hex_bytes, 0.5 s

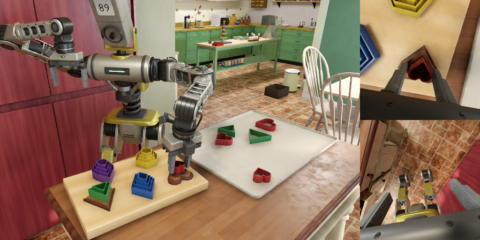R -418 294 1022, 0 100 0, -99 0 16, 110. L 2 473 728, -10 98 15, 83 0 55, 47. Base. Camera 546, 0 40 92, 100 -1 0

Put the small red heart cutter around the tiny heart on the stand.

8008008008008008000007959915FE8137757A392D800800800
